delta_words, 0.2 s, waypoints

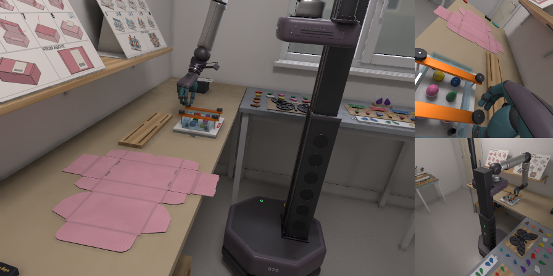R -59 421 1307, 0 100 0, -55 0 -84, 34, tips 15 23 125, 24 71 125, 7 72 125, -10 40 66, -22 39 59. Base. Camera 1294, 3 42 91, 100 -7 0

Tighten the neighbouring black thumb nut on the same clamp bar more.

R down 7 tipaway 0 open 1t500500500i500500500r500500500l500500500 B500500500
